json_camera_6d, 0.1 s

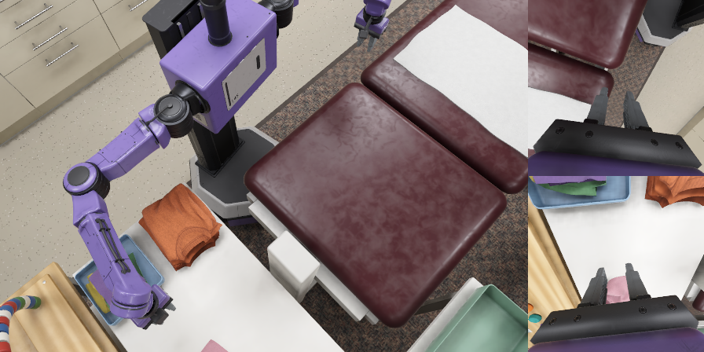R -266 365 1051, 13 46 88, 65 -71 27, 35. L 351 -456 1362, 4 40 92, -80 -54 27, 30. Base. Camera 2024, -4 -40 -92
{"right": {"position": [-0.266, 0.365, 1.051], "rotation": [-0.745, -0.539, 0.392, 0.654, -0.706, 0.271], "gripper": 0.035}, "left": {"position": [0.351, -0.456, 1.362], "rotation": [-0.601, 0.744, -0.294, -0.798, -0.538, 0.271], "gripper": 0.030}, "base": [0.000, 0.000, 0.000]}

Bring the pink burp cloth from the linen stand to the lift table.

{"right": {"position": [-0.214, 0.403, 1.058], "rotation": [-0.759, -0.485, 0.434, 0.627, -0.724, 0.287], "gripper": 0.035}, "left": {"position": [0.352, -0.456, 1.362], "rotation": [-0.601, 0.744, -0.294, -0.798, -0.538, 0.270], "gripper": 0.030}, "base": [0.000, 0.000, 0.000]}
